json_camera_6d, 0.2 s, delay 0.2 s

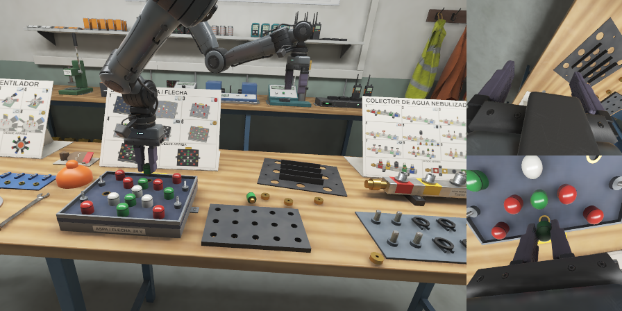R -247 32 729, -4 92 38, -100 -5 3, 24. L 249 -273 1030, -4 92 38, 30 37 -88, 94. Base. Camera 399, 4 -92 -38
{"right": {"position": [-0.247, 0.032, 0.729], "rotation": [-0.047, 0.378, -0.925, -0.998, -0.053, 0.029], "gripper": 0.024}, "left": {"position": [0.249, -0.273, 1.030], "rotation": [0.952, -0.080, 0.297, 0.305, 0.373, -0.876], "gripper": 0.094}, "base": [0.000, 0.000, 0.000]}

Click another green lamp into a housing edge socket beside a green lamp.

{"right": {"position": [-0.248, 0.046, 0.735], "rotation": [-0.047, 0.378, -0.925, -0.998, -0.053, 0.029], "gripper": 0.001}, "left": {"position": [0.249, -0.273, 1.030], "rotation": [0.952, -0.080, 0.297, 0.305, 0.373, -0.876], "gripper": 0.094}, "base": [0.000, 0.000, 0.000]}
